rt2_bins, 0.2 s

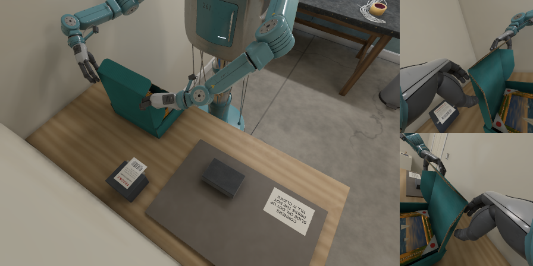R 593 -292 243, 3 45 -89, 73 60 33, 50, tips 15 14 124, 21 79 125, 4 79 125. L 594 13 247, 3 -61 -79, -73 53 -44, 50, tips 15 -15 124, 21 -79 125, 4 -80 125. Base. Camera 942 468 922, -43 -30 -85, -55 84 -1

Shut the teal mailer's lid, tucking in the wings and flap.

0 119 130 127 133 120 125 123 128 128 128 128 128 128 128 128 128 119 125 126 126 120 129 123 128 128 128 128 128 128 128 128 128 128 128 128
